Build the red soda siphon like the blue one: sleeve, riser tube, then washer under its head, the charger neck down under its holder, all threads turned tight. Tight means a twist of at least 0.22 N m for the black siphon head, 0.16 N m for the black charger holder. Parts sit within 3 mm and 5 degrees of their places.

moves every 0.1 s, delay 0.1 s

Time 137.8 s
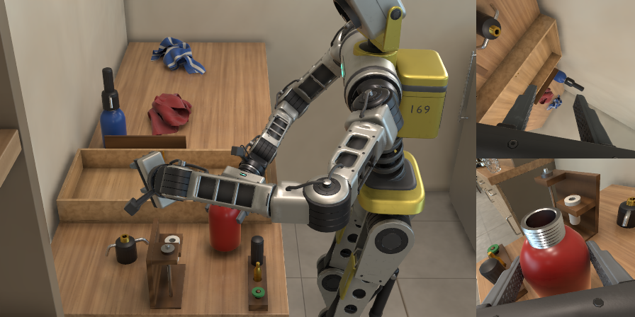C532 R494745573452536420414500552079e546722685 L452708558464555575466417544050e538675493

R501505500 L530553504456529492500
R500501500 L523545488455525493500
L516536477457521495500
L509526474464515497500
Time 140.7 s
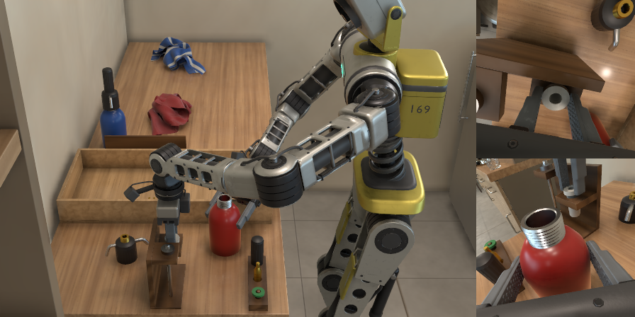C532 R494747573452536420414500551079e547723684 L465740550500600500502500600034e522672507

L501466501
L503461502
L508460506
L514462512
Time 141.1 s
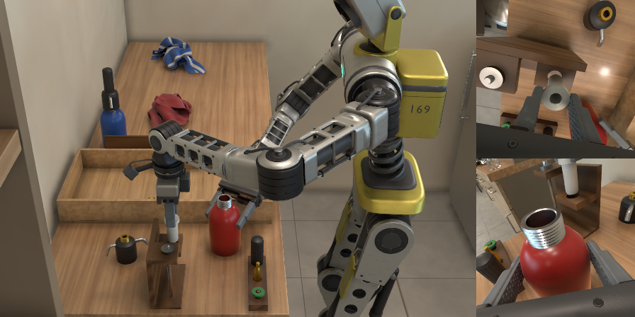C532 R494747573452536420414500551079e547723684 L467724551500600500502500600034e523667505

L522465520
L530469527
L537479533
L541489536
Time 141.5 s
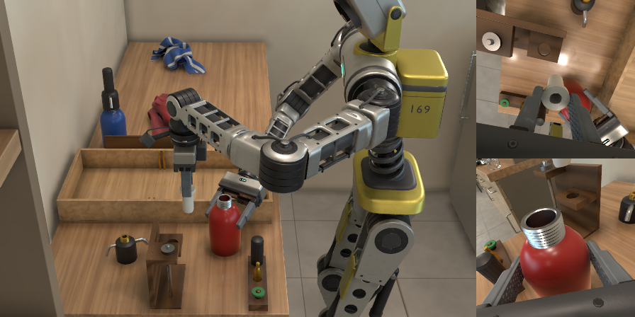C532 R494747573452536420414500551079e547723684 L479711562500600500502500600034e523662505

L539500534e495495506
L534506529e494497507
L524508521e494501507
L515506514e495505505
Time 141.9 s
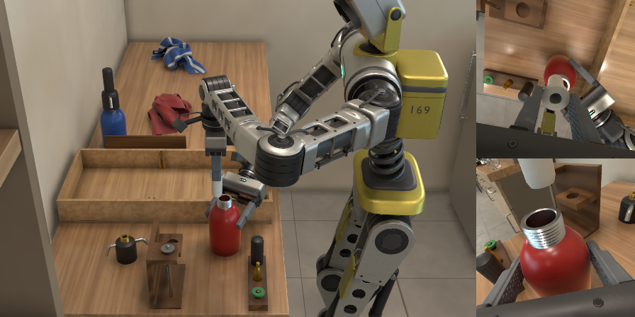C532 R494747573452536420414500551079e547723684 L493713574500600500502500600034e521662507

L508504507e498504502
hold
hold
hold
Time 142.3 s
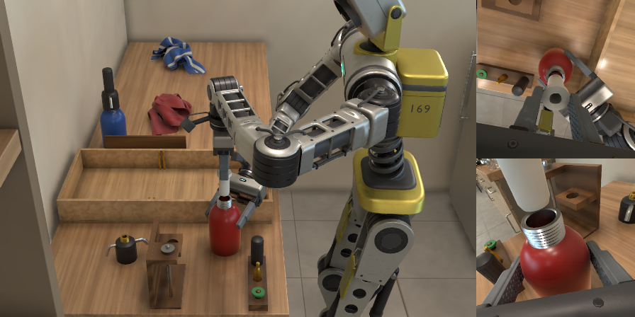C532 R494747573452536420414500551079e547722684 L495714575500600500502500600034e520663508

L500501500
L500503500
L500508500
L500512500
L500516500
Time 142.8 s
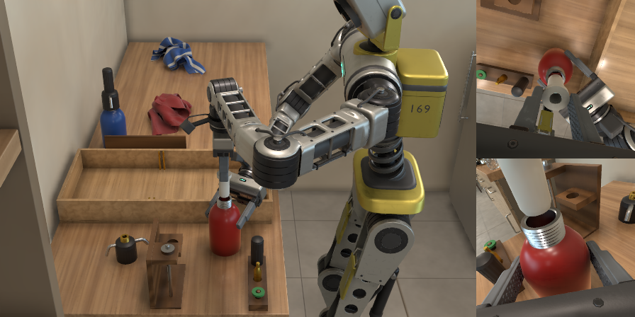C532 R494747573452536420414500551079e547722684 L495716576500600500502500600034e520664508

L501520500
L501523500
L500522500
L500518500
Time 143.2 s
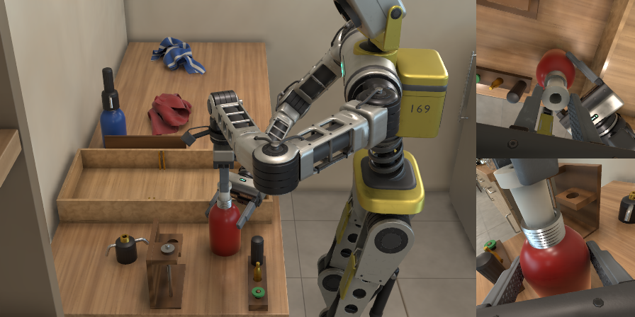C532 R494747573452536420414500551079e547722684 L496725576500600500502500600034e521668508

L500514500
L500509500
L500505500
hold
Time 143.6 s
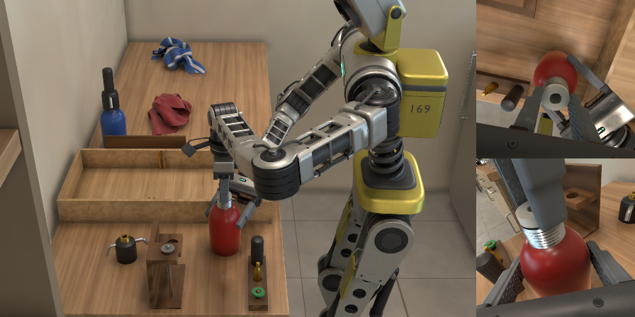C532 R494747573452536420414500551079e547722684 L496731576500600500502500600034e521670508

hold
L500501500500500500516
hold
L500500500
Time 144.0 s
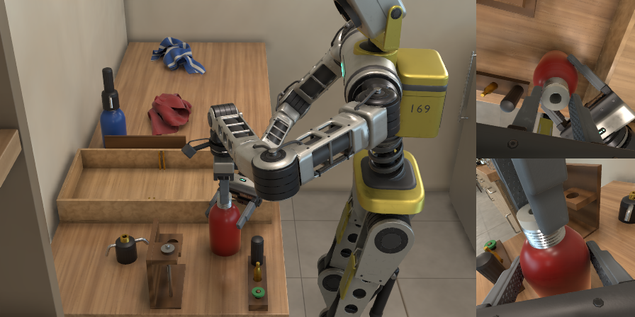C532 R494747573452536420414500551079e547722684 L496731576500600500502500600050e521670508

hold
L500497500
L500493499
L498486496500500500496
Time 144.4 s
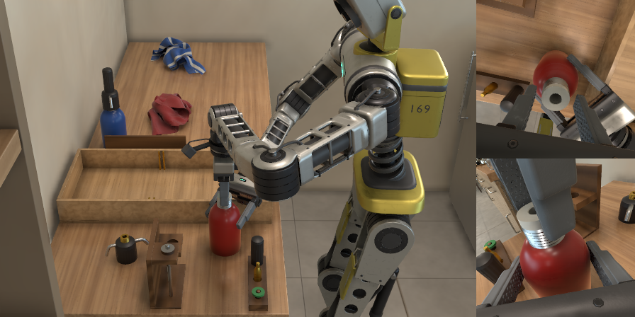C532 R494747573452536420414500551079e547722684 L496730576500600500502500600050e521670508

L494479490
L488474481
L481471471
L475474461
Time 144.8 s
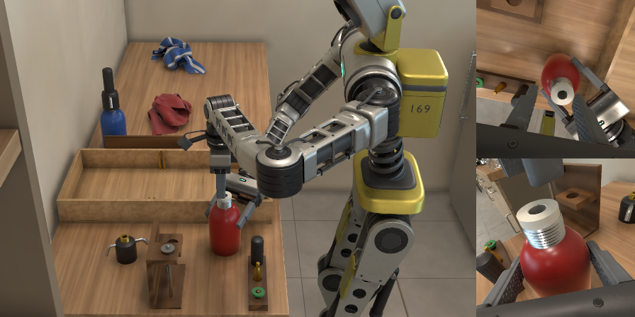C532 R494747573452536420414500551079e547722684 L492721570500600500502500600046e524665504

L471480454e515490485
L468490450e513494488
L467500448e510499491
L468511450499500501500e507503493
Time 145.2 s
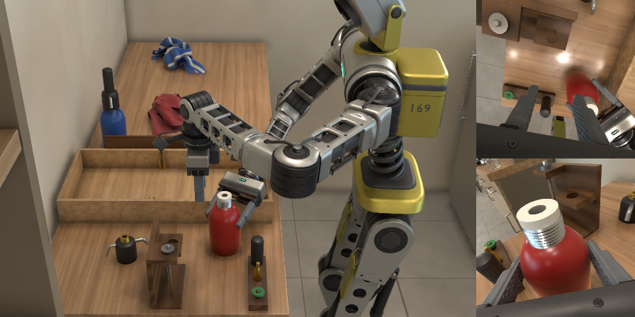C532 R494747573452536420414500551079e547722684 L478714550500600501502499600046e530663498

L471519454e504505497
L476523462
L483524473
L489521484
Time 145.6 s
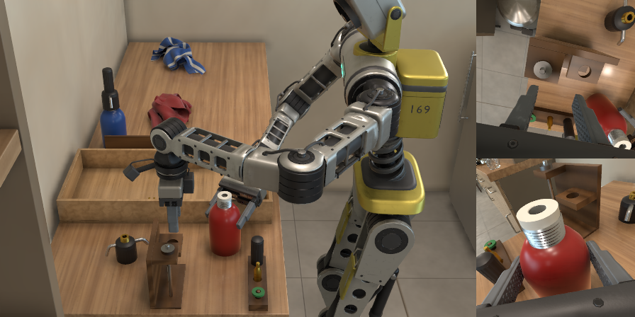C532 R494747573452536420414500551079e547723684 L467722531500600500501500600046e531666498

L495514493
L498508498
hold
hold
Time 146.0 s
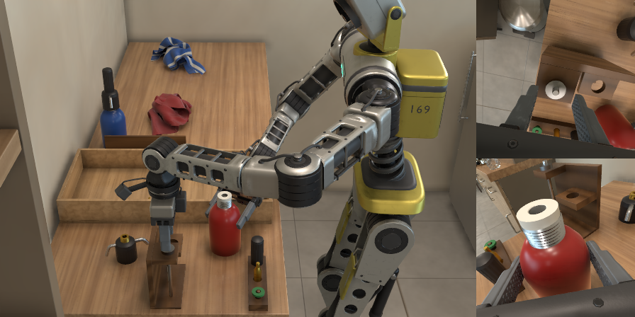C532 R494747573452536420414500551079e547723684 L465727528500600500502500600046e530667498

hold
hold
L500502500
L500504500
L501506500
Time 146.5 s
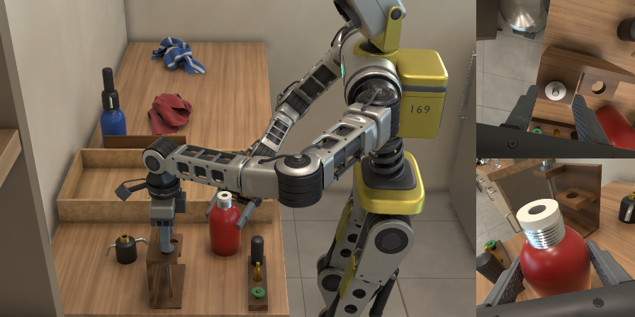C532 R494747573452536420414500551079e547723684 L465728528500600500502500600046e530667498

L501508500
L500509500
L500509500
L500507501
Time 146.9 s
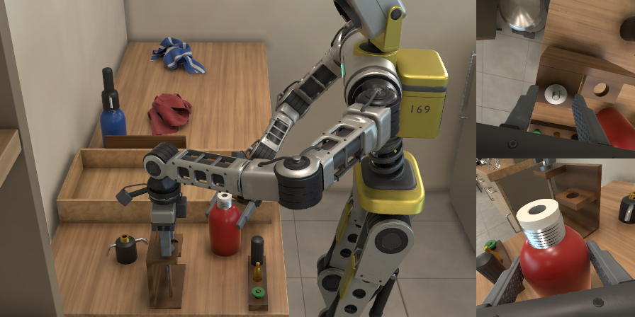C532 R494747573452536420414500551079e547723684 L465731528500600500502500600046e530668498

L500505501
hold
L500500500500500500479
hold
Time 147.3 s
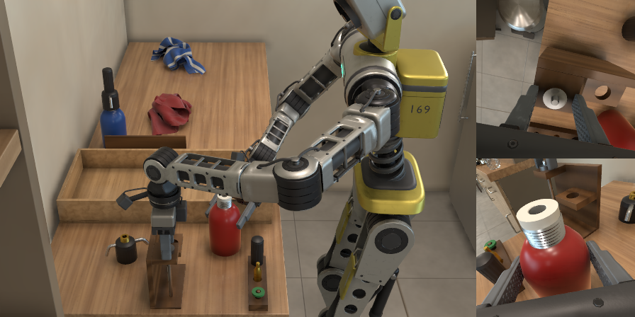C532 R494747573452536420414500551079e547723684 L465733529500600500502500600046e530669498

L500500500
hold
L501499500
L501496500
L500492500
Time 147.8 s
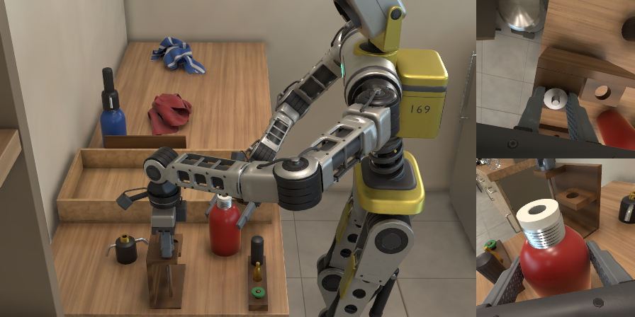C532 R494747573452536420414500551079e547723684 L465733529500600500502500600029e530669498

L500483500
L500473500
L500462500
L500455500
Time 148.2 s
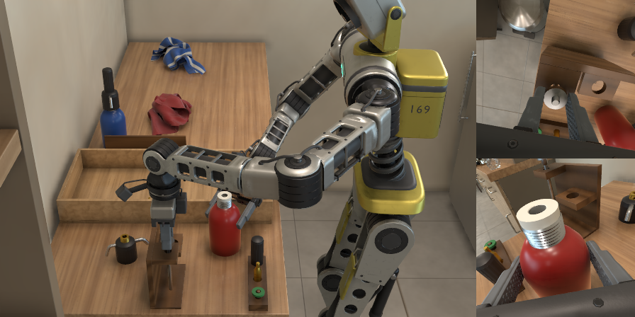C532 R494747573452536420414500551079e547723684 L465724529499600500502500600029e531665498

L500452500
L500452500
L501456501
L503461505e497483504
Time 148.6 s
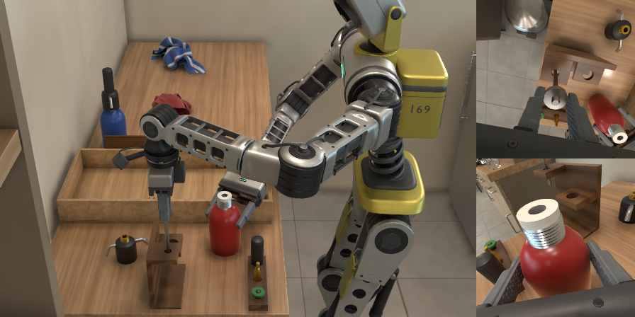C532 R494747573452536420414500551079e547723684 L465703529499600500502500600029e530659499

L508468512
L513474521
L520481532
L526486541
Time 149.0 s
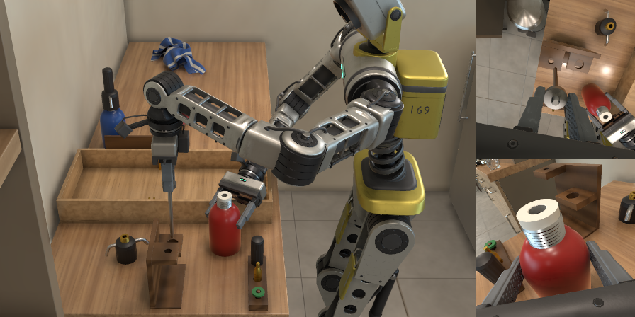C532 R494747573452536420414500551079e546723684 L469690535499600500502500600029e529654500

L530492546
L531496549
L532502550
L531506549
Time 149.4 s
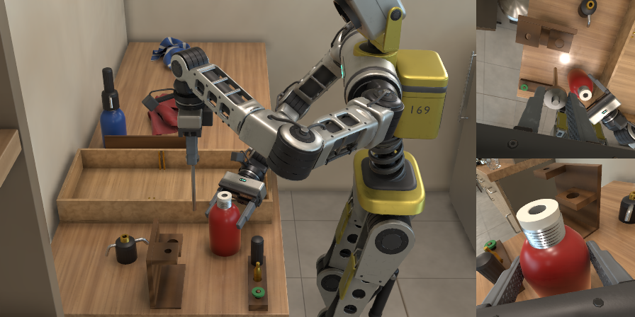C532 R494747573452536420414500551079e546723684 L482687555499600499502501600029e526653503

L528509543
L523509537
L517508527
L511506517e494498507
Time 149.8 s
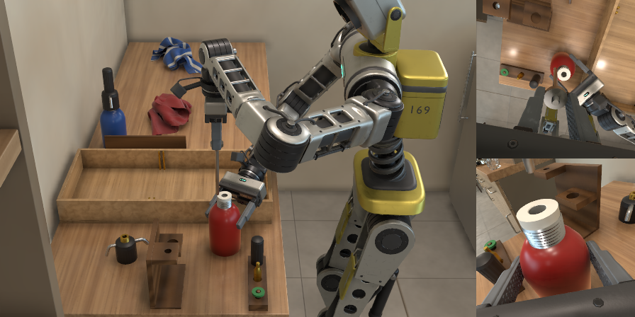C532 R494747573452536420414500551079e546723684 L494691573499600499502501600029e521653509

L505503508e498497502
hold
hold
hold
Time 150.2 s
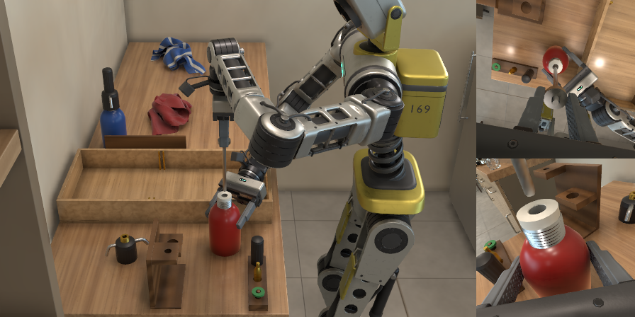C532 R494747573452536420414500551079e547722684 L496692576499600500502500600029e520652509

L500501500
L500503500
L501508500
L501512500
L500518500
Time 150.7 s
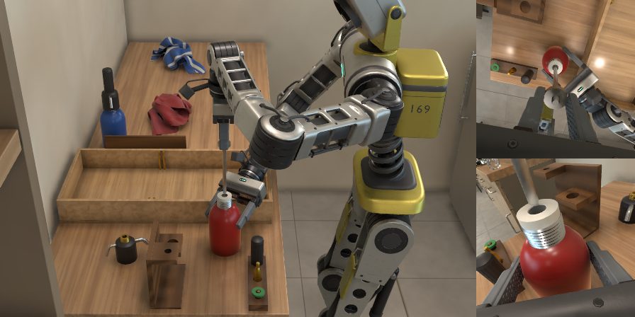C532 R494747573452536420414500551079e547722684 L496695576500600500502500600029e520654509

L500524500
L500531500
L500536500
L500539500
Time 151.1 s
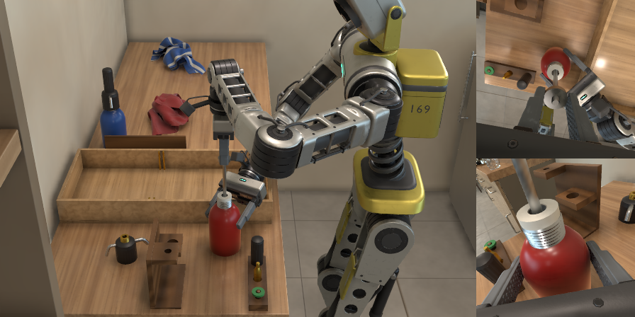C532 R494747573452536420414500551079e547722684 L496708576500600500502500600029e520659508

L500539500
L500536499
L500531499
L501523500
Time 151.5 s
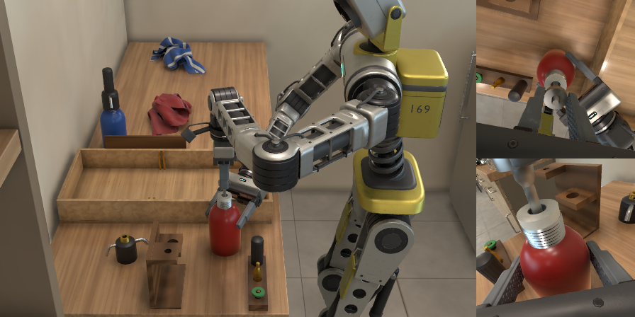C532 R494747573452536420414500551079e547722684 L495724575500600500502500600029e520666508

L501516500
L500509500
L500505500e499497501
Le499496501
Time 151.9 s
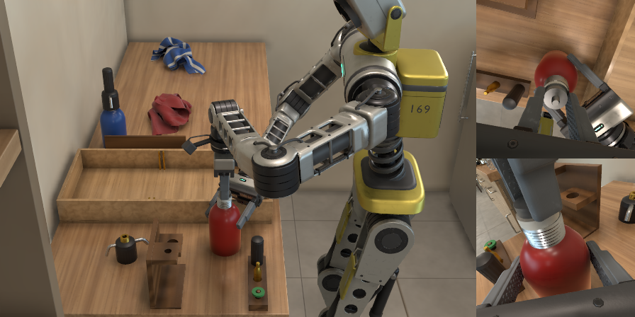C532 R494747573452536420414500551079e547723684 L496729575499600500502500600029e520668508

hold
hold
hold
L500501500500500500517
hold
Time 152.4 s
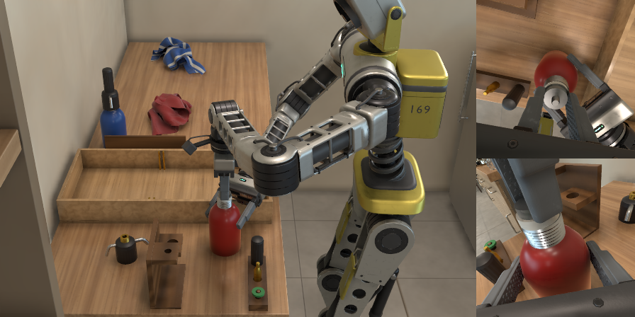C532 R494747573452536420414500551079e547723684 L496729575499600500502500600037e520667508

hold
hold
L500497500
L500493500
L501488498500499500500
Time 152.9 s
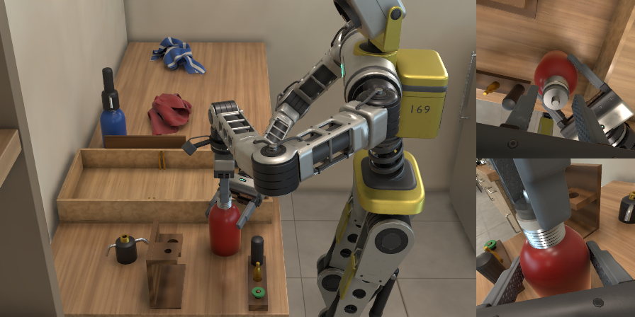C532 R494747573452536420414500551079e547723684 L496728575499600500502500600046e520667508

L503484493500496500500
L507482483500491500500
L511484471500486500500
L516492460500481500500
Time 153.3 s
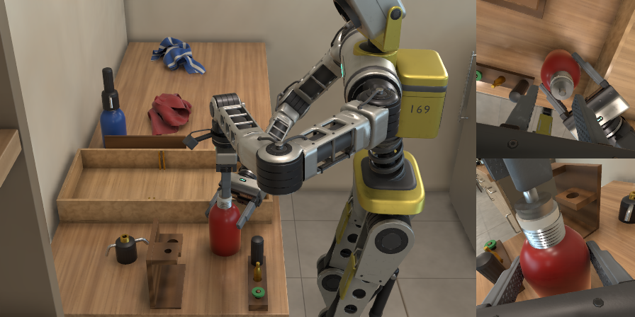C532 R494747573452536420414500551079e547723684 L498721570499600500492500600046e526664501

L519501451500476499500
L521512448500474499500
L520522450500475500500
L518531454500477500500
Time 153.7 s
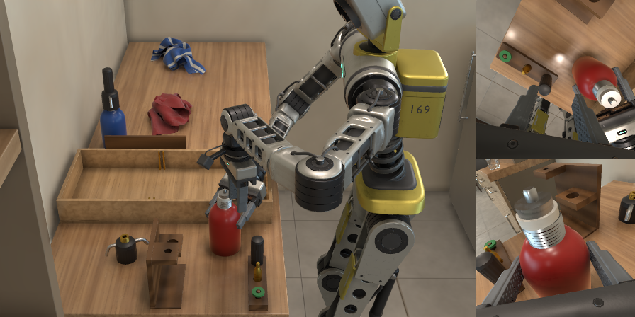C532 R494747573452536420414500551079e547723684 L505723549500600500458500591046e548665487

L516539458500479500500
L515545463499482500500
L513547469499484500500
L510544475500487500500
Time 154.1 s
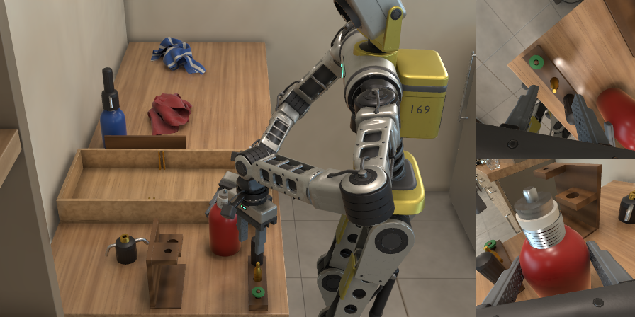C532 R494747573452536420414500551079e547723684 L512741532500600500433500574046e562666483

L507537482500491500500
L504527489500495500500
L502517496
L500509499
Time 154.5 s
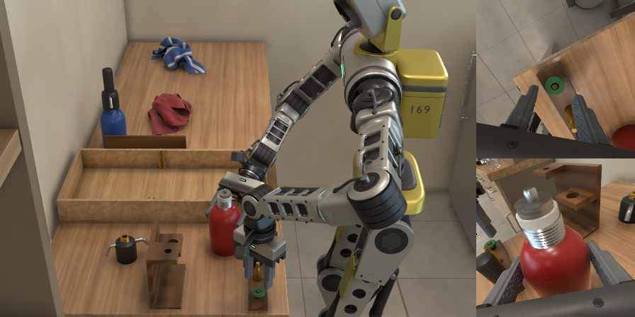C532 R494747573452536420414500551079e547723684 L515756525500600500425500566046e563667483

L500503500
hold
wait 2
L500501500
L500503500
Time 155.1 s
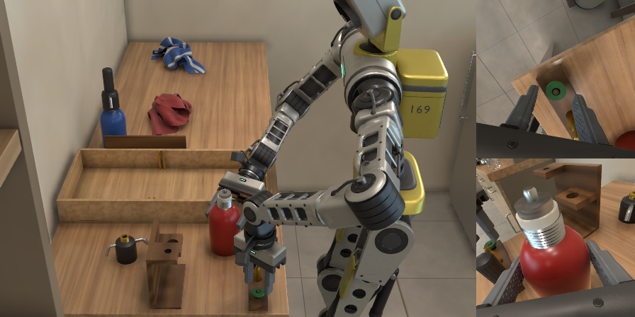C532 R494747573452536420414500551079e547723684 L515757525500600500425500566046e562668483

L500505500
L500507500
L500508501
L500508501
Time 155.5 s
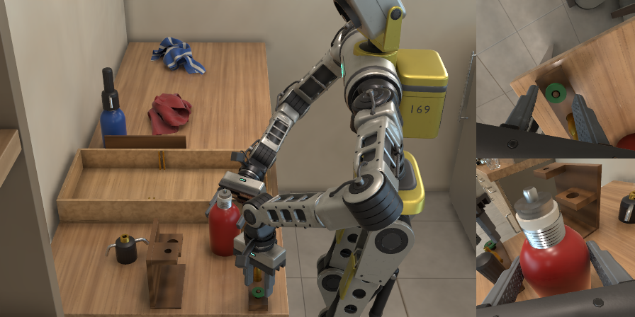C532 R494747573452536420414500551079e547723684 L515760525500600500425500566046e561669483

L500506500
L500504500
hold
L500500500500500500479
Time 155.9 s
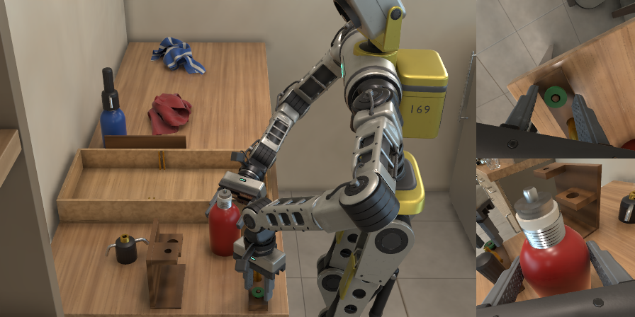C532 R494747573452536420414500551079e547723684 L515762525500600500425500566046e560669483

L500500500
hold
hold
L500499500
L500496500
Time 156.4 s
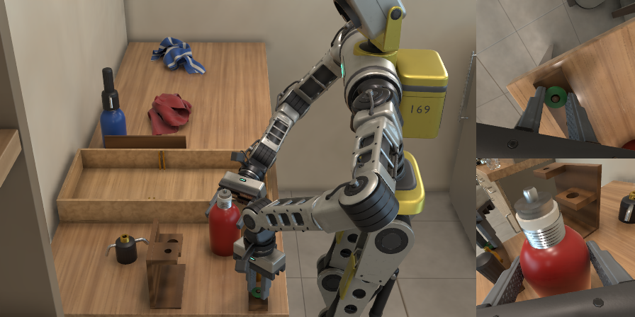C532 R494747573452536420414500551079e547723684 L515762525500600500425500566028e560669483

L500492500
L500485501
L499477503
L497468508
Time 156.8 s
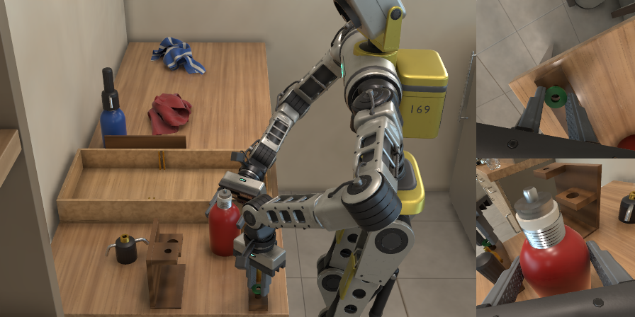C532 R494747573452536420414500551079e547723684 L515757525500600500425500566028e562668483

L495460512
L493454518
L491450524
L488451529
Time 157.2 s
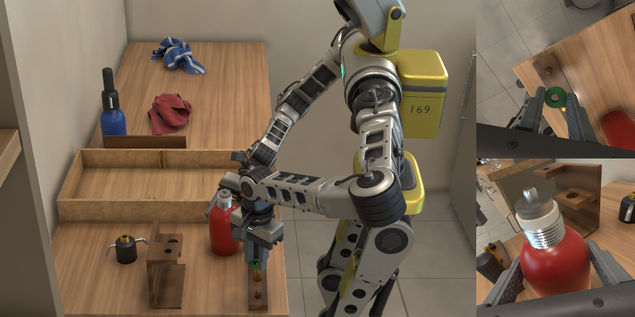C532 R494747573452536420414500551079e547723684 L512739532500600500425500566028e561666483

L487454533e467495508
Re501499500 L485463540e457493514
L482473545
L480486550
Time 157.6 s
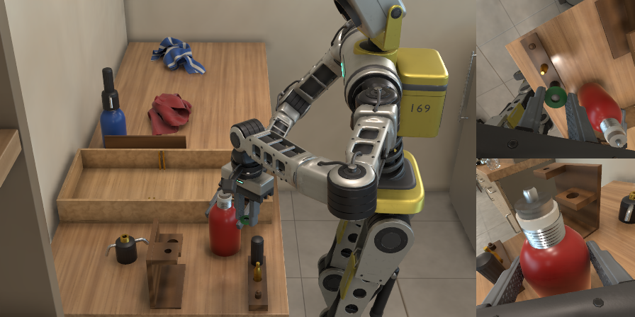C532 R494747573452536420414500551079e547723684 L506721547500600500425500566028e544664489

L479496552
L481505548
L484508541e464501531
L489507530
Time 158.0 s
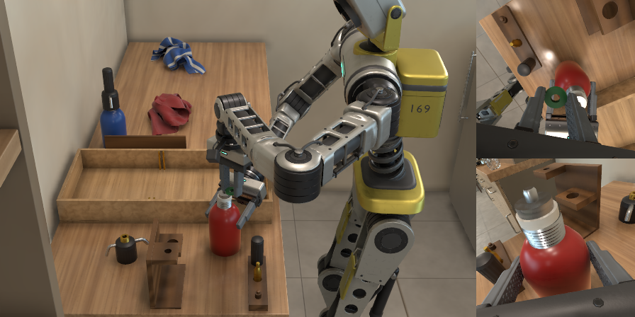C532 R494747573452536420414500551079e547723684 L498720568500600500425501566028e524665503

L493505519
L497503509
hold
L500500500
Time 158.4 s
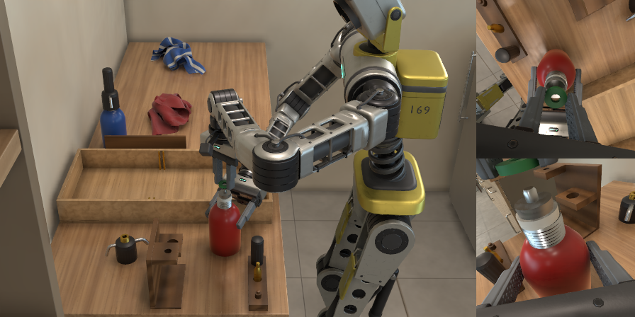C532 R494747573452536420414500551079e547723684 L496722576500600500425500566028e520665508

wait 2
L500501500
L500502500
L501504500
L501506500
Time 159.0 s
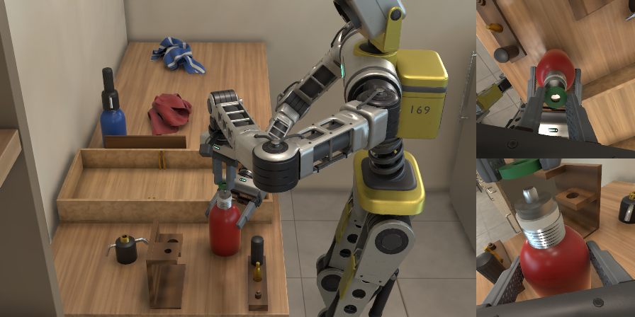C532 R494747573452536420414500551079e547723684 L496723576500600500425500566028e520666508

L500507499
L500507499
L500507500
L500506500
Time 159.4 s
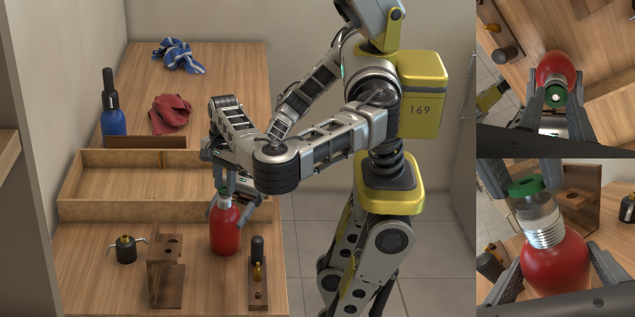C532 R494747573452536420414500551079e547723684 L496726575500600500425500566028e521667508

L500504500
L500502500
L500501500
hold
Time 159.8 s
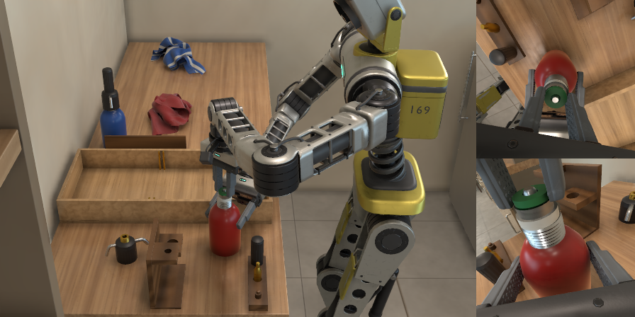C532 R494747573452536420414500551079e547723684 L496727575500600500425500566028e521667508

hold
L501500500500500500517
hold
hold
hold
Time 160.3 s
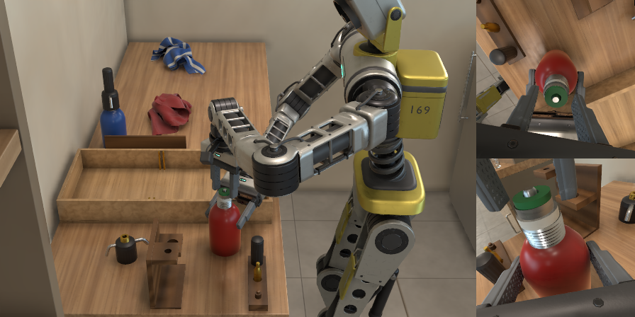C532 R494747573452536420414500551079e547723684 L496727575500600500425500566045e521668508

L500498500
L500494500
L496487500
L490480499499500501500
L480477497497500503525
